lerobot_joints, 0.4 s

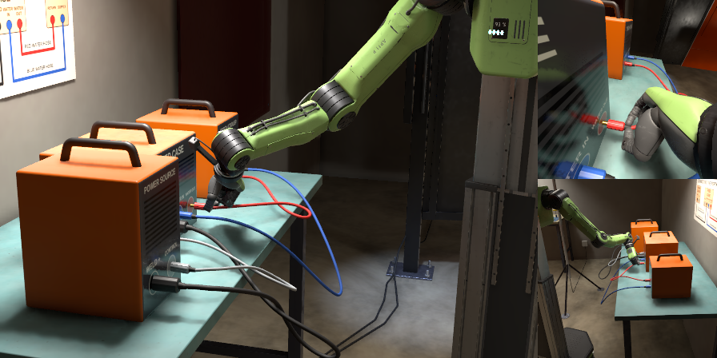R joints 12 37 66 -104 160, 348 -575 47, 15 -42 -90, -97 -23 -5, 0, tips 15 36 107, 19 54 109, 7 45 63, -10 43 55. Torso joints 861. Base. Camera 1653 497 588, -79 -55 -27, -57 82 1
{"j1.pos": 11.6, "j2.pos": 36.5, "j3.pos": 66.0, "j4.pos": -103.6, "j5.pos": 160.1, "grip.pos": 0, "thumb_x.pos": 14.6, "thumb_y.pos": 35.9, "thumb_z.pos": 106.7, "index_x.pos": 18.6, "index_y.pos": 54.0, "index_z.pos": 109.2, "middle_x.pos": 6.6, "middle_y.pos": 44.6, "middle_z.pos": 62.6, "ring_x.pos": -9.8, "ring_y.pos": 43.4, "ring_z.pos": 55.0, "t1.pos": 861.2, "forward.pos": 0.0, "left.pos": 0.0, "turn_left.pos": 0.0}

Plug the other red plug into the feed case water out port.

{"j1.pos": 11.6, "j2.pos": 37.1, "j3.pos": 66.3, "j4.pos": -102.2, "j5.pos": 159.6, "grip.pos": 0, "thumb_x.pos": 19.0, "thumb_y.pos": 49.3, "thumb_z.pos": 98.7, "index_x.pos": 21.8, "index_y.pos": 40.2, "index_z.pos": 100.3, "middle_x.pos": 6.6, "middle_y.pos": 44.4, "middle_z.pos": 63.0, "ring_x.pos": -9.8, "ring_y.pos": 43.7, "ring_z.pos": 55.4, "t1.pos": 861.3, "forward.pos": 0.1, "left.pos": 0.0, "turn_left.pos": 0.0}
